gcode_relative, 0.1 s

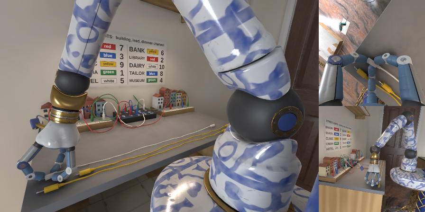R 365 331 2, -4 28 -96, 13 -95 -29, 17, tips 0 -21 132, 13 7 132, -12 7 133. Base. Camera -41 297 279, 79 -57 -25, -57 -82 4

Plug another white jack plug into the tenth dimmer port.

G91 G1 X0.0 Y-0.6 Z3.8 A0.0 B0.0 C0.0 S6.6
M100 (thumb) 0.0 5.7 -2.8
M100 (index) -8.2 -4.4 -5.6
M100 (middle) 8.6 -4.5 -4.6
